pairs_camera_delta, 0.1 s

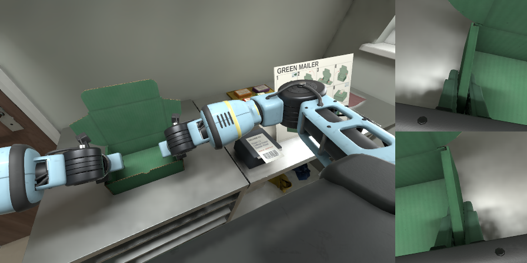R -85 67 595, -19 22 96, 92 -30 25, 10. L -299 121 527, -26 22 94, 92 -23 31, 11. Base. Head -22 45. Camera 1392, 0 -71 -71

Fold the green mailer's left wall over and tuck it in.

R: position x=+1 y=+6 z=+10 rotation rx=+1.7 ry=+0.7 rz=-0.5 grip=-2 | L: position x=-2 y=+10 z=+12 rotation rx=-0.6 ry=-1.2 rz=+0.5 grip=-2 | base forward=+0 left=+0 turn_left=+0.0
